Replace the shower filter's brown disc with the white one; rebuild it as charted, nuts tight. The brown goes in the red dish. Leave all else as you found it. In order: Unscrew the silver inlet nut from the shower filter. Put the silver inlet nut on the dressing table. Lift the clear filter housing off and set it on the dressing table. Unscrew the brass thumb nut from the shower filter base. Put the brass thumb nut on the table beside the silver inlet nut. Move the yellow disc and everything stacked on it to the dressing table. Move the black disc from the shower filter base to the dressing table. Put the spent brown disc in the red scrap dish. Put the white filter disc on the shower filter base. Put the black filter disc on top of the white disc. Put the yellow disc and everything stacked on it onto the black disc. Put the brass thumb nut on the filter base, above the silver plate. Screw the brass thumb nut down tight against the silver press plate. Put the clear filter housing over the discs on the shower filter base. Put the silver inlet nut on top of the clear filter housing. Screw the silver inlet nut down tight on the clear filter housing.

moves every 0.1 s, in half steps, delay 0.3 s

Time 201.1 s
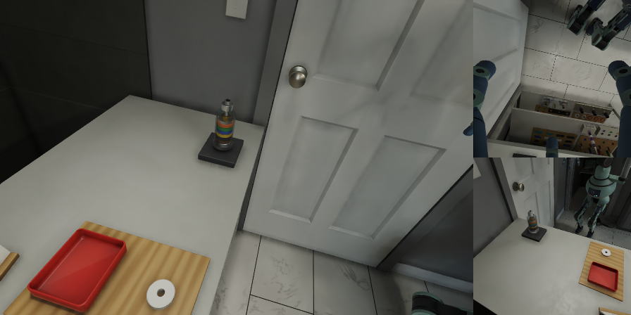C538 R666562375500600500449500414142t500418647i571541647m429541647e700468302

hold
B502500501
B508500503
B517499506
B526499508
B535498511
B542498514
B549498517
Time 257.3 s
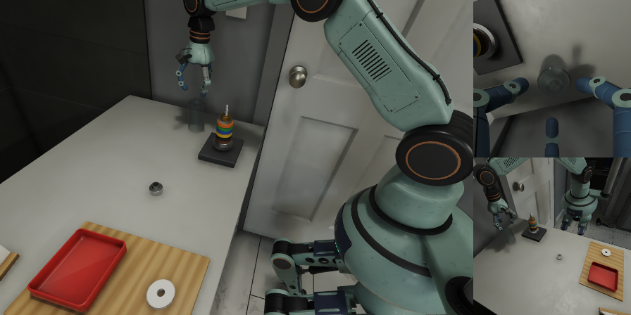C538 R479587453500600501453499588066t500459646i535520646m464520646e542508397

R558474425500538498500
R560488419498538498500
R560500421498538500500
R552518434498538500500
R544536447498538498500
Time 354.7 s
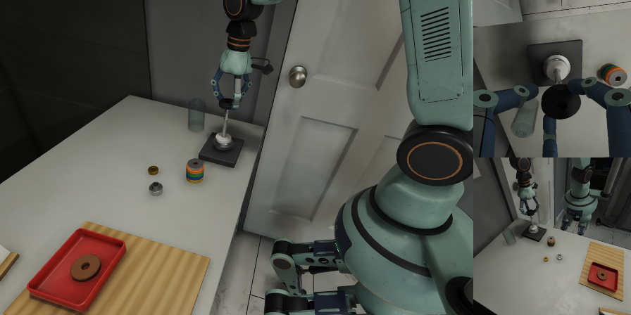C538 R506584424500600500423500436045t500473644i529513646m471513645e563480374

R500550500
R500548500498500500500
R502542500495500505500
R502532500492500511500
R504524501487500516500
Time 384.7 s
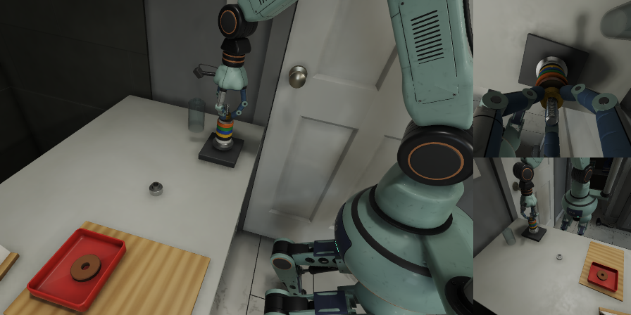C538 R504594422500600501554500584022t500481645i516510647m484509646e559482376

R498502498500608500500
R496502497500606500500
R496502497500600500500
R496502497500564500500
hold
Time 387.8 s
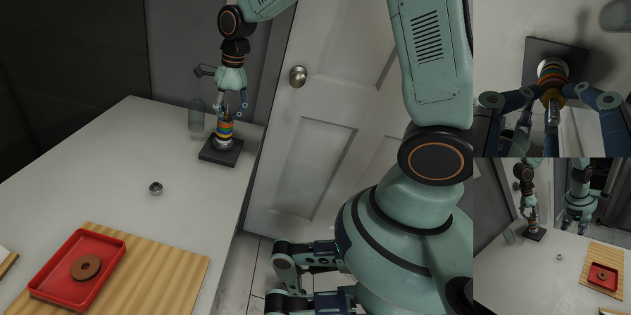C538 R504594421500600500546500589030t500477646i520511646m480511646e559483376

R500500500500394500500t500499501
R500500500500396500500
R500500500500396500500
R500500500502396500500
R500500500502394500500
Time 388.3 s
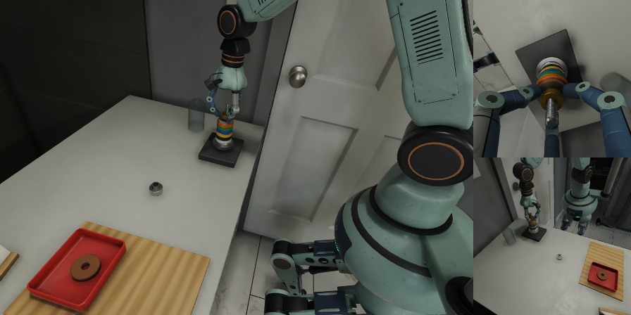C538 R504594422500600500451500587032t500476646i521512646m479512646e559483376

R500500500500394500500
R500500500500396500500
R500500500500396500500
R500500500500396500500
R498500500500394500500
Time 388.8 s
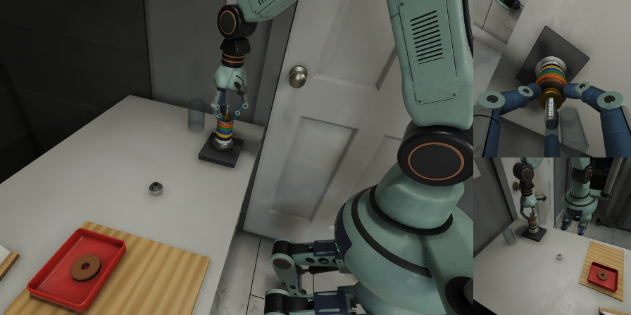C538 R504594422500600500400500508033t500475647i521512646m479512646e559483376

R498500502502394500500
R500500500502394500500
R500500500500394500500
R500500500500394500500
R500500500500394500500
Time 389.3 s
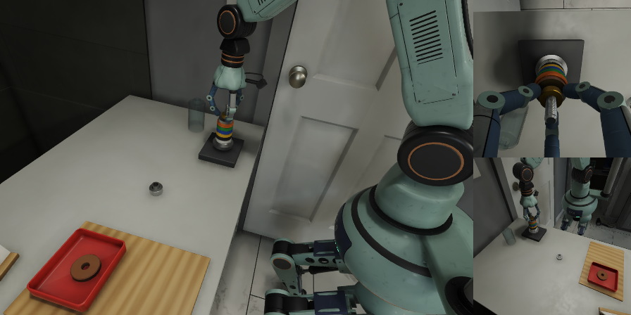C538 R503594422500600500437500422033t500475647i521512646m479512646e559483376

R500498500502396500500
R500498500502396500500
R500500500500402500500
R500500500500438500500
R500500500500478500500
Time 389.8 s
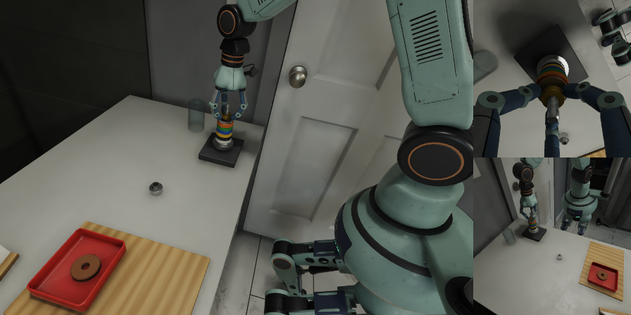C538 R503594422500600500529500404033t500475647i521512646m479512646e559483376

R500500500
hold
Rt500506500i496498500m504498500
R500500500500502500500
R500500500500504500500t500506500i496498500m504498500
R500500500500508500500t500506500i500501500m504498500
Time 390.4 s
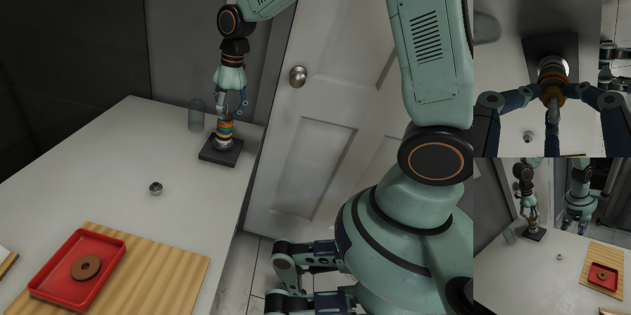C538 R503594422500600500562500422033t500475647i521512646m479512646e559483376

R500500500500512500500t500501500m504498500
R500500500500520500500t500500499m504498500
R500500500500534500500t500505498i496497499m502498499
R500500500500552500500t500511496i489493496m508495496
R500500500500570500500t500515494i484491492m512492492
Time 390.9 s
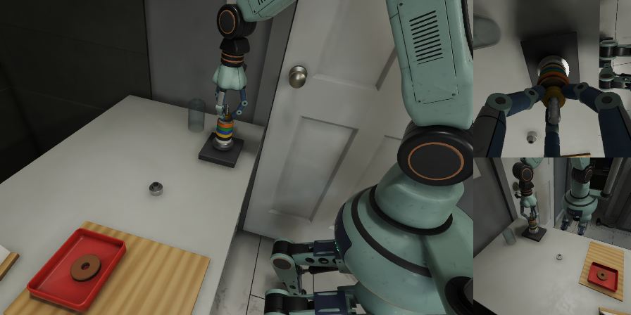C538 R503594422500600500558500418024t500482648i520511647m484510647e559483376

R502500498500588500500t500512495i487493494m510493494
R502500498500604500500t500513494i486491493m511493494
R500500498498610500500t500514493i485491492m513493493
R500500498498610500500t500515493i484490491m514493492
R500500498500612500500
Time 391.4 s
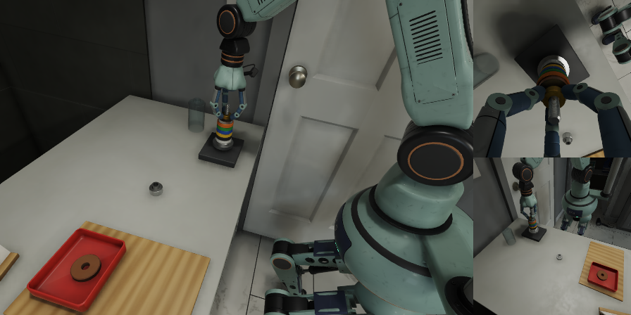C538 R503594422500600500507500400021t500482647i518511647m485508646e559483376

R499500496500612500500
R499500496498612502500i484490492
R499500496498612502500
R497500495500610500500
R496500497500612500500
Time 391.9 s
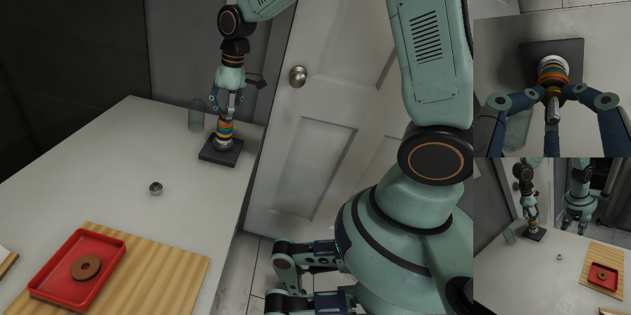C538 R504594422500600501418501442020t500482647i518510646m485507646e559483376

R496500497498612502500i486489492m515494492
R494500497498612502500
R494500499500610500500
R494500499500610500500
R494500499500612502500
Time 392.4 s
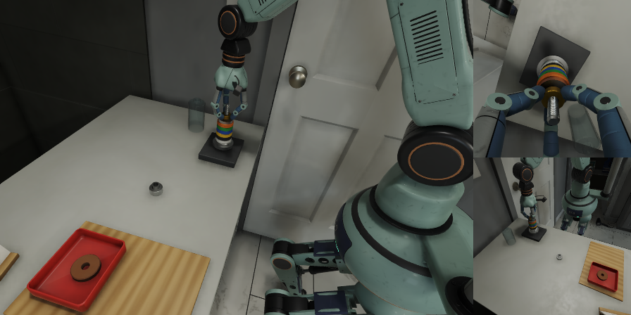C538 R504594422500600500409500542020t500482647i517511646m484507646e559483376

R494500501500612502500i487488492m516495492
R494500501500610500500
R494500501500612500500
R495500503502612500500
R495500503502612500500
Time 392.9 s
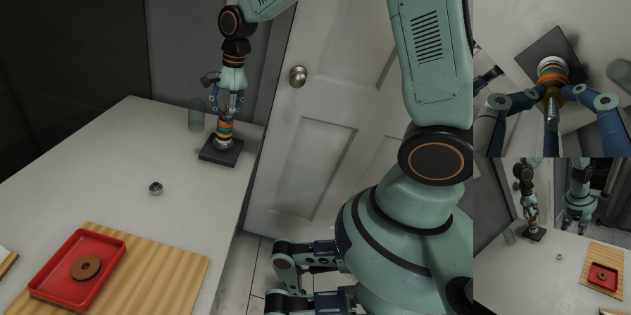C538 R504594422500600499490501599020t500482647i517510646m484507646e559483376

R495500503500612500500
R497500504500612502500i487487492m516494492
R497500504502610500500
R499500504500612500500
R499500504500612500500
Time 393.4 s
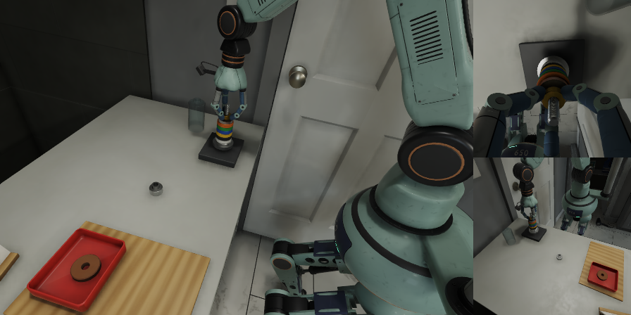C538 R504594421500600499581500559020t500483647i517510646m485508646e559483376

R499500504500604500500
R501500504500566500500
R501500504500526500500
hold
hold
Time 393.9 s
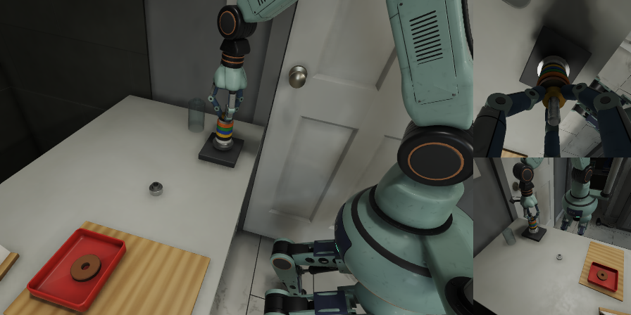C538 R503594422500600500593500463020t500483647i518510646m485508646e559483376

R500500500500500500500
hold
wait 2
R502500502500496500500t500513494i487489493m512494494
R501500504500492500500t500505498i495495498m505497498
R501500504500484500500t500499500i501500500m500501500
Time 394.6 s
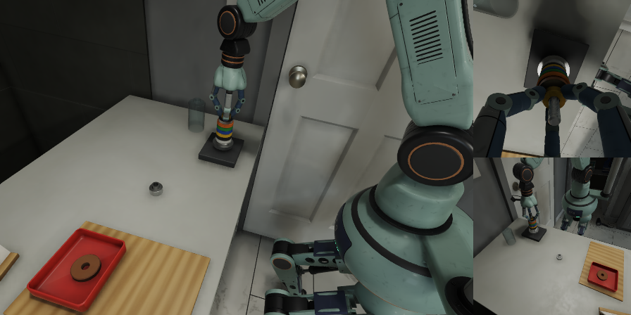C538 R503594422499600500588500452020t500483647i518510647m486509646e559483376

R502500502500474500500t500497500i503501500m498502500
R502500502502452500500t500495500i505502500m497503500
R502500502502432500500t500493500i505503500m496503500
R500500500500414500500t500495500i501501500m497503500
R500500500500402500500m497503500
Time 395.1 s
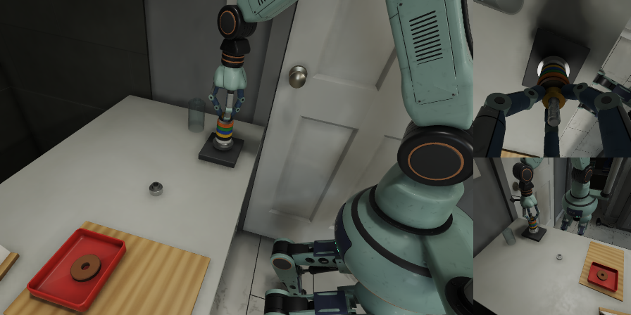C538 R503594422500600500593500462024t500481647i519511647m483509647e559483376

R500500500500398500500m499501500
R500500500500396500500t500501500
R500500500502396500500m501499500
R500500500502396500500
R500500500500396500500
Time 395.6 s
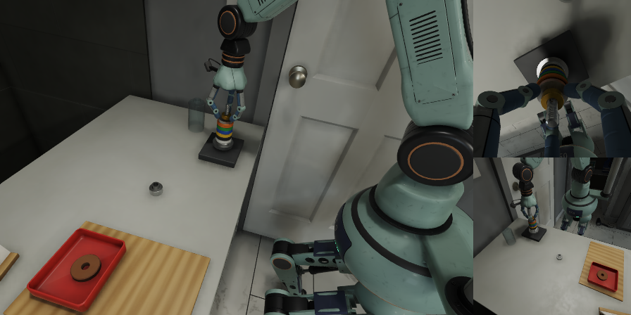C538 R504594422500600500591500540035t500475647i522512647m478513647e559483376

R500500500500394500500
R500500500500396500500
R500500500500396500500
R500500500500396500500
R500500500500396500500
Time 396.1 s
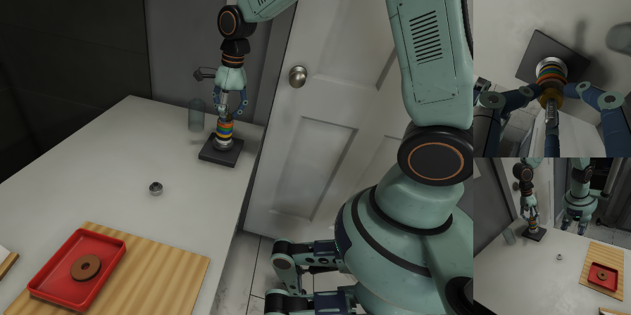C538 R504594422500600500518500598033t500476647i522512647m479512647e559483376

R500500500500396500500
R500500500500396500500
R500500500502396500500
R500500500502396500500
R500500500500394500500
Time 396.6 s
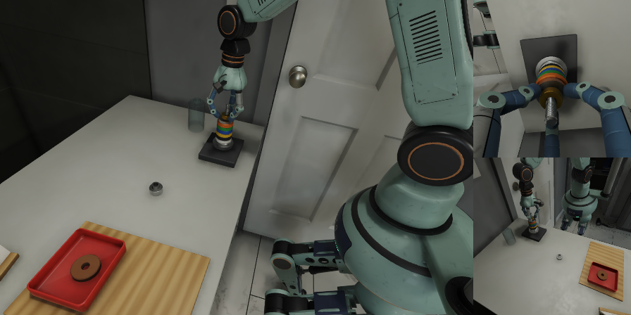C538 R504594422500600500429500570033t500476647i522512647m479512647e559483376

R500500500500396500500
R500500500500396500500
R500500500500396500500
R500500500500396500500
R500500500502394500500
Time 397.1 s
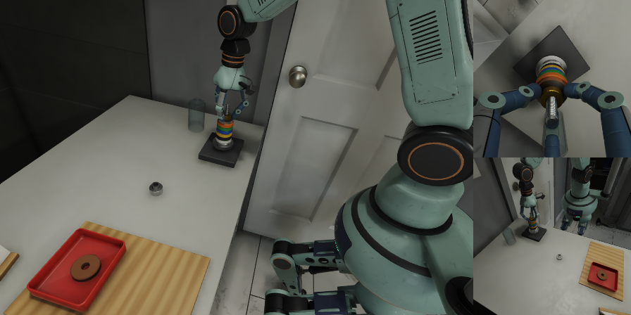C538 R504594422500600500402500480033t500476647i522512647m479512647e559483376

R500500500502396500500
R500500500500396500500
R500500500500396500500
R500500500500394500500
R500500500502396500500
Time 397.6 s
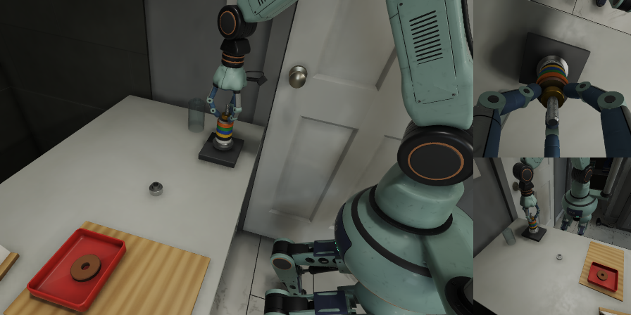C538 R504594422500600500462500407033t500476647i522512647m479512647e559483376

R500500500502404500500
R500500500500440500500
hold
R500500500
R500500500500500500500
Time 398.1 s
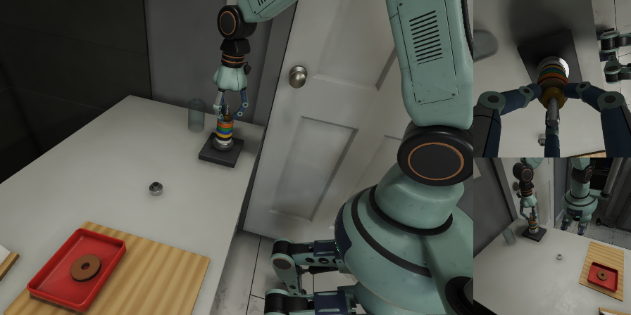C538 R504594422500600500553500416033t500476647i522512647m479512647e559483376

hold
R500500500t500506500i496498500m505497500
R500500500500502500500
R500500500500504500500t500506500i495498500m505497500
R500500500500506500500t500506500i495497500m501500500
R500500500500510500500t500504498i497498498m504498498
R500500500500522500500t500508496i491495495m511494495
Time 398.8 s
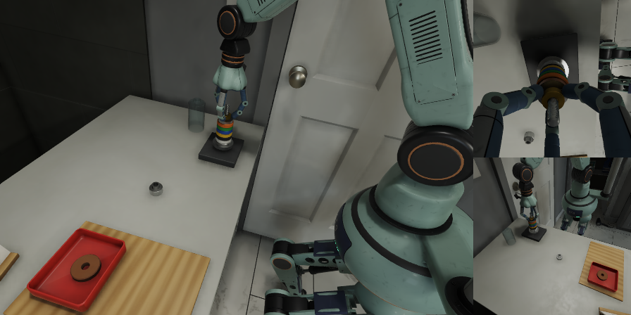C538 R504594422500600500561500421026t500480647i519511647m482511647e559483376

R500500500500534500500t500510494i488493493m514491493
R500500500500552500500i488494494m512491493
R502498500500570500500t500509496m511492494
R502498500500588500500
R500498500500602500500
